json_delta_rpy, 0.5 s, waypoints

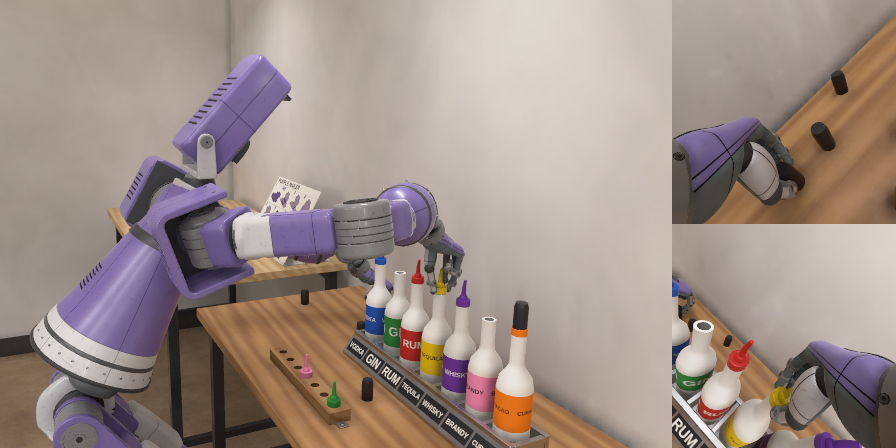R 586 -211 269, 0 0 -100, 97 23 0, 21, tips 15 26 124, 24 62 126, 6 63 125, -11 43 55. L 692 235 39, 0 0 -100, -97 25 0, 19, tips 15 -27 124, 24 -61 125, 6 -61 125, -10 -40 63. Base. Camera -204 -1298 703, 43 88 -22, 90 -43 2

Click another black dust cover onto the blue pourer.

{"right": {"position": {"x": -1.0, "y": -0.7, "z": -17.7}, "rotation": {"roll": -0.1, "pitch": 0.2, "yaw": 0.0}, "grip": 0.06, "thumb": {"thumb_x": 3.5, "thumb_y": 31.0, "thumb_z": -11.2}, "index": {"index_x": -3.1, "index_y": -16.4, "index_z": -6.1}, "middle": {"middle_x": -0.4, "middle_y": -13.3, "middle_z": -5.4}, "ring": {"ring_x": 0.0, "ring_y": 0.0, "ring_z": -0.1}}, "left": {"position": {"x": 0.1, "y": 0.0, "z": -0.3}, "grip": 0.03, "thumb": {"thumb_x": 3.0, "thumb_y": -27.0, "thumb_z": -9.0}, "index": {"index_x": -2.0, "index_y": 14.0, "index_z": -5.0}, "middle": {"middle_x": -1.1, "middle_y": 12.1, "middle_z": -5.3}, "ring": {"ring_x": 0.0, "ring_y": 0.0, "ring_z": -4.7}}}
